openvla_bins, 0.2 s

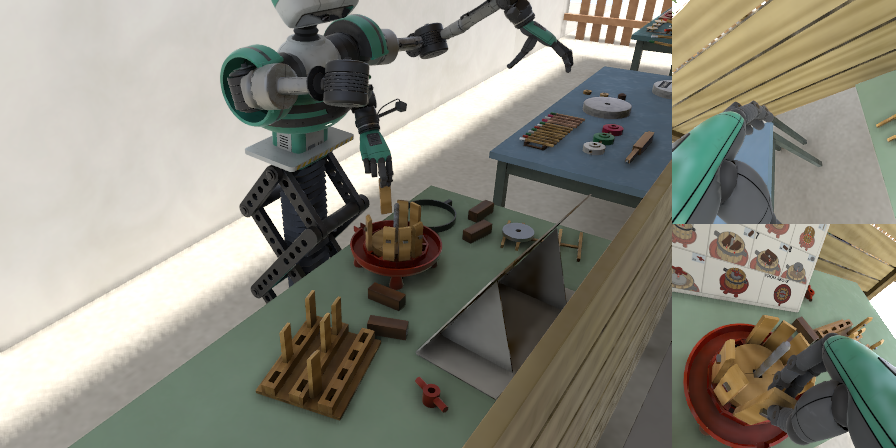R 131 -116 1582, 13 86 49, 19 47 -86, 5, tips 15 35 124, 24 55 126, 6 55 125, -10 44 56, -22 42 51. L 574 -435 1655, 3 85 52, -95 -14 28, 96, tips 15 32 111, 21 -125 111, 4 -125 113, -12 -126 108, -30 -122 88. Base. Camera 1695, -3 -86 -52

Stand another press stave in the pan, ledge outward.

127 140 137 127 128 127 0 128 128 128 128 128 128 128 128 128 128 128 128 128 128 128 128 128 128 128 128 128 255 128 128 128 128 128 128 128 128 128 128 128 128 128 128 128 128 128 128
